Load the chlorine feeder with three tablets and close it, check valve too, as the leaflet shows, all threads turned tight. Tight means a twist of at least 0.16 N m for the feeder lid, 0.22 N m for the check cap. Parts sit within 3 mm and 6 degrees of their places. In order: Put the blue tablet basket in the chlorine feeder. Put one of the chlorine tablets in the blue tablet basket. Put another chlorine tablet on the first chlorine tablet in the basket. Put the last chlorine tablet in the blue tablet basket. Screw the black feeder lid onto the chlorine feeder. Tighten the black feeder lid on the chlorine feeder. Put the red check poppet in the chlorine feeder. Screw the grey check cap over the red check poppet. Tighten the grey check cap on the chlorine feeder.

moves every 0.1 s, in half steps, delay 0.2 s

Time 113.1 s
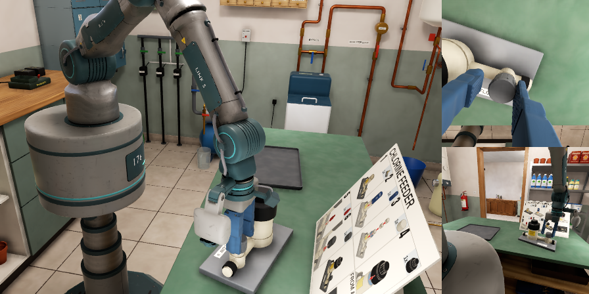C524 R511632408500600500452500412049e465496454

R498496501500496500500
R498494496500488500500
R501494493500470500500
R506496495500446500500
R513498499500420500500
R517498502498398499500
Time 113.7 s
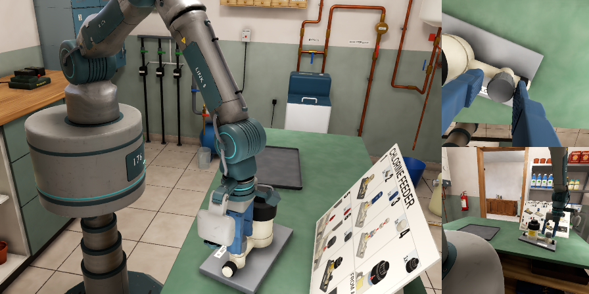C524 R512631407500600500467500406049e466497454

R519498506498386498500
R519496510498382500500
R518496515500382500500
R514496518500384500500
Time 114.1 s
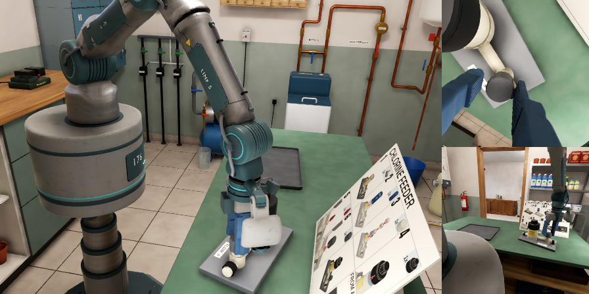C524 R516632407500600500543500410049e468498455

R510496521499384499500
R505496523499384498500
R500496523500384500500
R495498525500382500500
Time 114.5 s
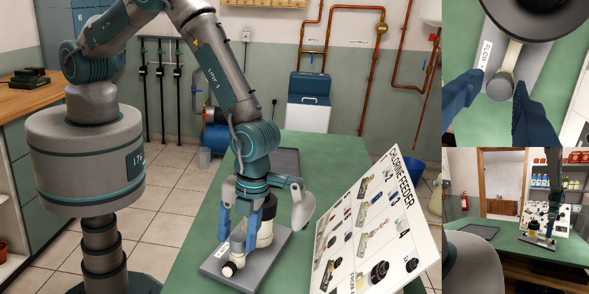C524 R519631411500600500597500476049e469498457

R490498523500382500500
R485498520500384500500
R483496518500384500500
R479496513499382501500
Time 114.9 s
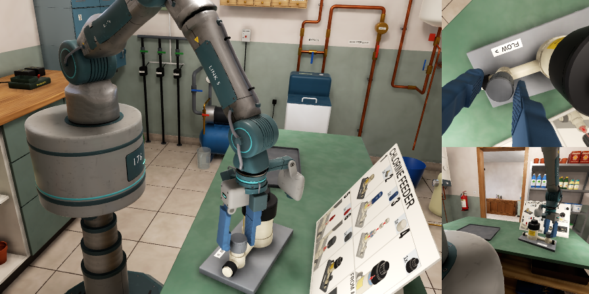C524 R518631416500600500580500560049e469495459

R477498509498382501500
R476498505500384500500
R476496500500384500500
R476496494498382500500
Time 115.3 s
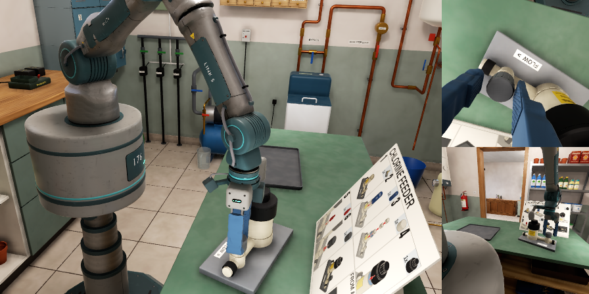C524 R513632418500600500505500600049e467493459

R482498491498392501500
R487498490499408502500
R494498492500434500500
R498498494500464500500
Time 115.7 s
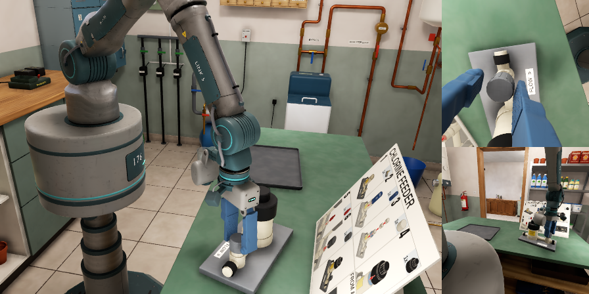C524 R509631416500600500429500571049e465492458

R501498497498484501500
R500498500
R498498501500500500482
hold
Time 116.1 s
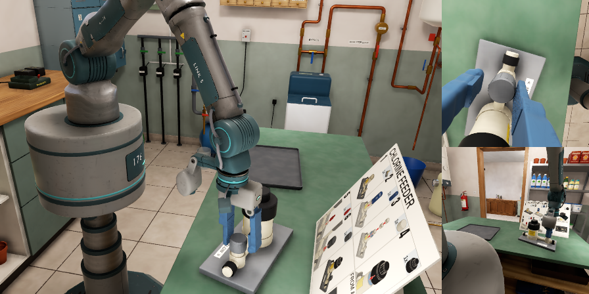C524 R509632415500600500414500550049e465493457

hold
hold
R500496504499516498500
R504496507499544498493
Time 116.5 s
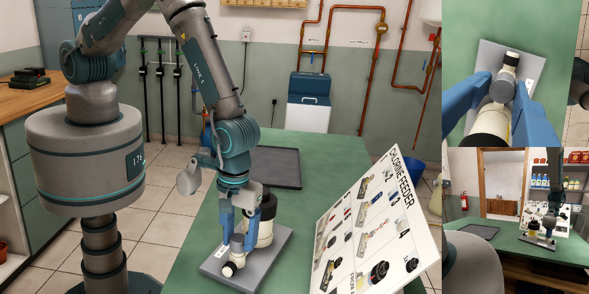C524 R509632415500600500414500551037e465493457

R506498510500574500504
R512498511500596500500
R513498509501606499500
R515498506501608498500
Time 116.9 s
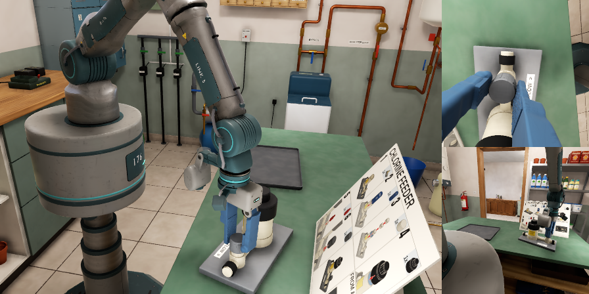C524 R510632416499600500441500581037e466493458

R516498501501610498500
R516498498500610498500
R516498495500610498500
R514498492499610498500
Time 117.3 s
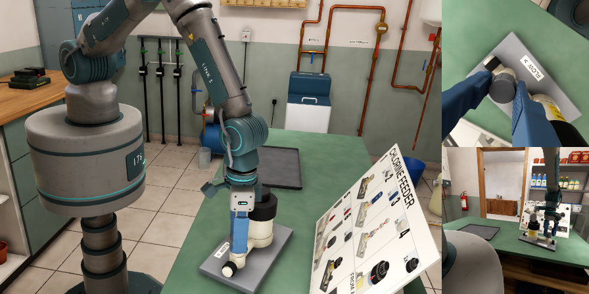C524 R514632417499600500519500598037e468494459

R510498490501608497500
R507498486500608497500
R505498484500610497500
R502498483499610497500
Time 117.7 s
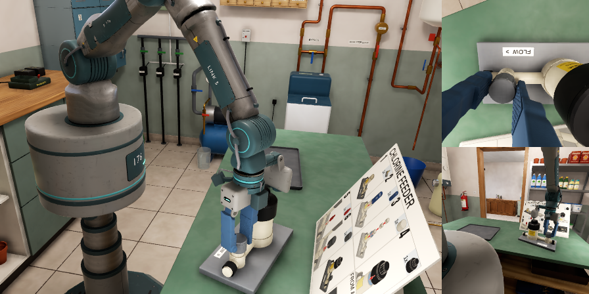C524 R517632415499600501585501553037e469497458

R498498483499610498500
R493498484498610498500
R489498486500610498500
R487498488500608500500
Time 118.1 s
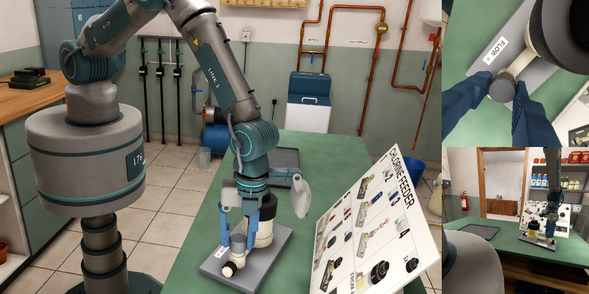C524 R518632411500600501596500473037e469498456

R483498489500608500500
R482498493499610501500
R481498497499610502500
R478498500499610502500
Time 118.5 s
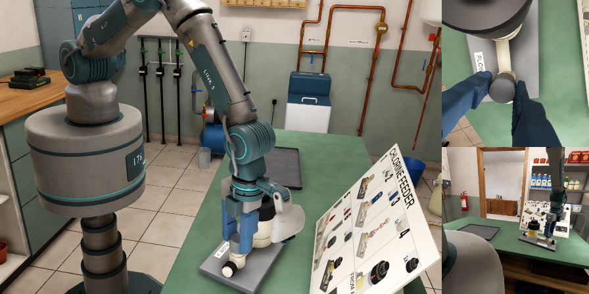C524 R516632408501600500545500411037e467498455

R481498503502600500500
R484498505502584500500
R489498505500558502500
R493496505501526502500
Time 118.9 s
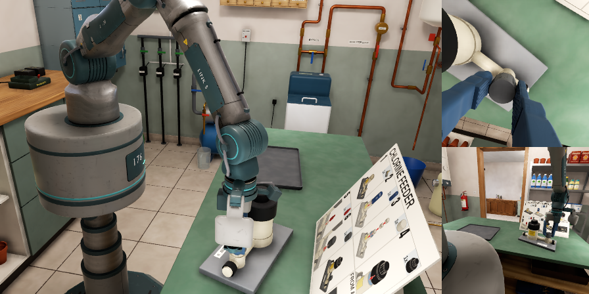C524 R512632408501600500470500405037e466496454

hold
R497496504500500500500
hold
hold
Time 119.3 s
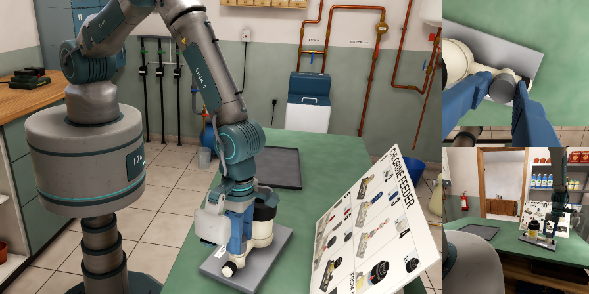C524 R511632408500600500452500412037e465496454

R496496502500500500512
hold
hold
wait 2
R501498502
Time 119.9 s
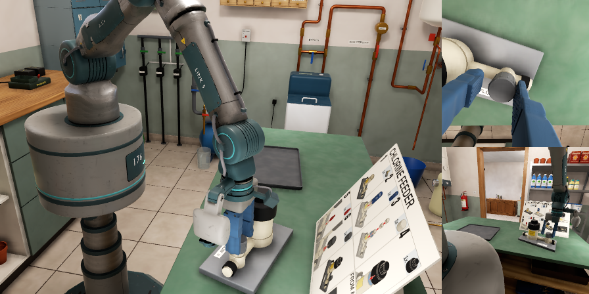C524 R511632408500600500452500412049e465496454

R500498500500496500500
R498494496500488500500
R501494493500470500500
R506496495500448500500
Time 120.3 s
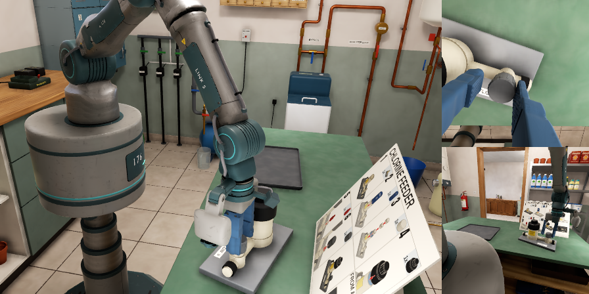C524 R511632408500600500456500410049e465496454

R513498499500424500500
R518496503498404501500
R519496506498394500500
R517498510498390498500
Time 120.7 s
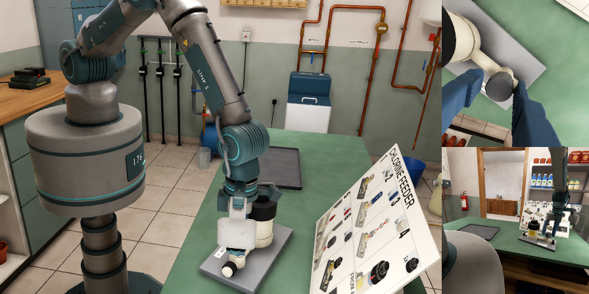C524 R514632407499600500508500400049e467498454

R516498511501390498500
R514496517500390500500
R512496520498390499500
R507496522499390498500
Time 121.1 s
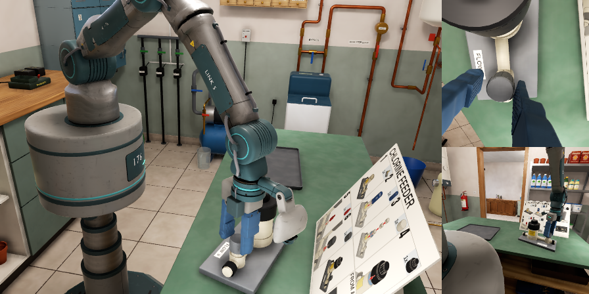C524 R518632409500600500579500439049e469499455

R501496521500390500500
R497498521500390500500
R495498522500390500500
R490496523500390500500
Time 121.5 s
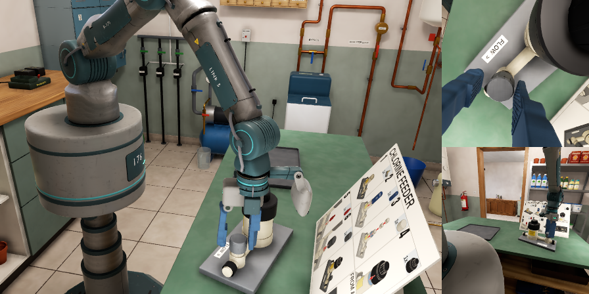C524 R519632413500600500598500517049e469497457

R485496520500390500500
R483498515500390500500
R481498512499390501500
R479498508498390501500
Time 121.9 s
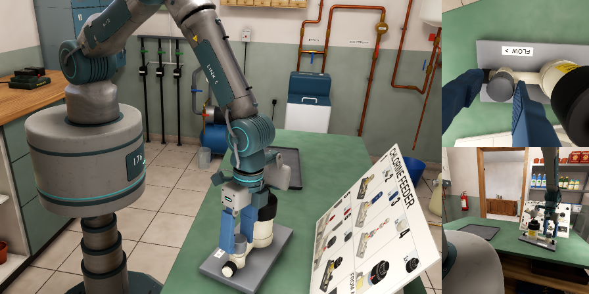C524 R516632417500600500553500585049e469495459

R477496506500390500500
R476496499500392500500
R480496495500400500500
R486498492498414499500
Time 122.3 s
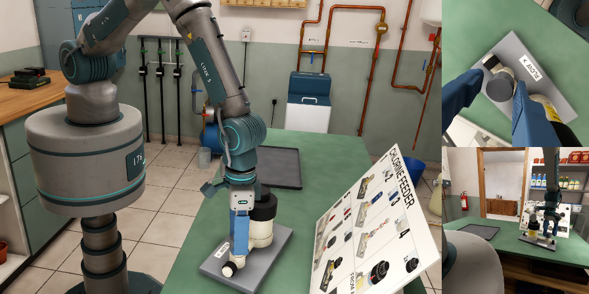C524 R512632418500600500474500597049e467493459

R490498493497438501500
R496498495499464502500
R500498497500484500500
R500498500500496500500
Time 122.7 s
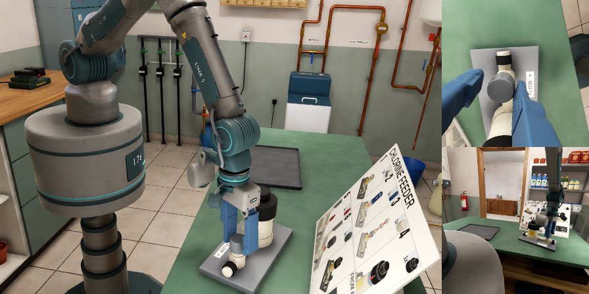C524 R510632416500600500432500573049e466493458

R499498501500500500478
hold
hold
hold
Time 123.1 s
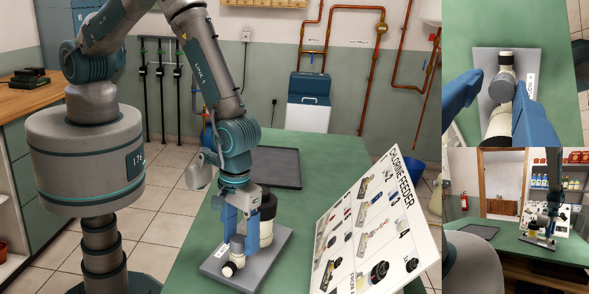C524 R510632416500600500430500572043e466493457

hold
hold
R500498503500516500500
R504498507500544500500
R509498508500572500500
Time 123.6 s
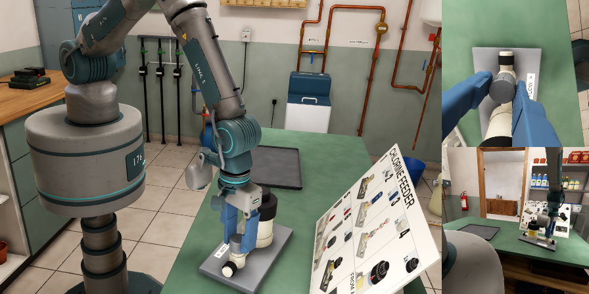C524 R510632416500600501431500573036e466493458

R513498507500592500500
R515498505500602500500
R516498503501606498500
R516498497500606498500
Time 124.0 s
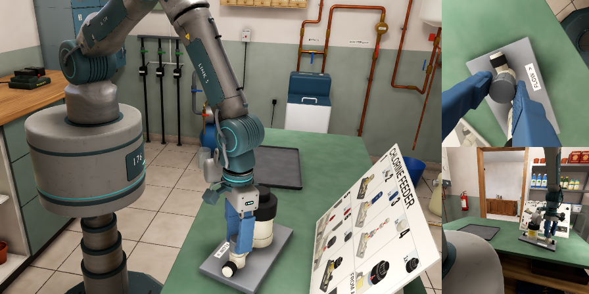C524 R512632417499600500482500598036e467494459

R515498494500606498500
R514498491501606497500
R512498489501608497500
R508498488500608497500
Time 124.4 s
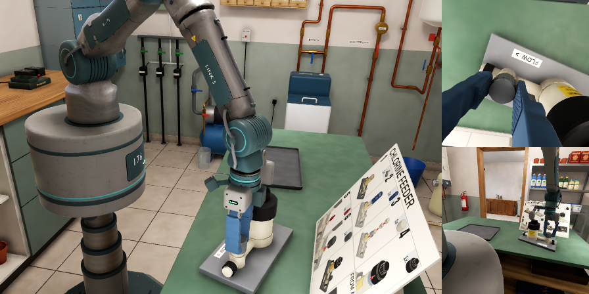C524 R516632416499600500558501581036e469496458

R505498484500606497500
R501498483499606497500
R498498483499606498500
R495498484500606498500
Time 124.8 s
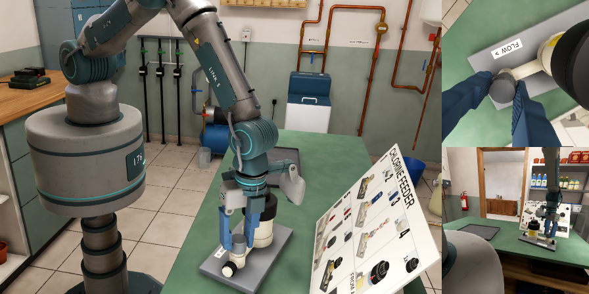C524 R518632413499600500599501514036e469498457

R492498485500606498500
R486498486499608498500
R484498489499608498500
R482498493499606499500
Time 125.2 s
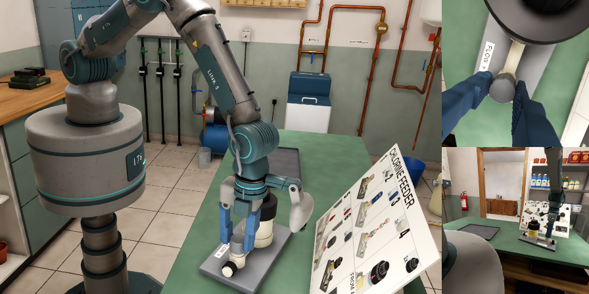C524 R517632410499600501579501438036e468499455

R482498495497606501500
R481498498497598501500
R484498501498584500500
R486498502500558500500
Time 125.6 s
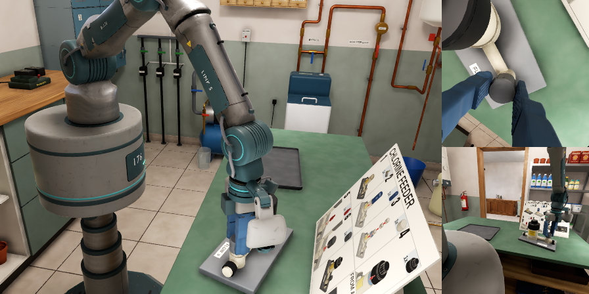C524 R514632408500600501510501401036e467498454

R490498503500528502500
hold
hold
R495498503500502500513
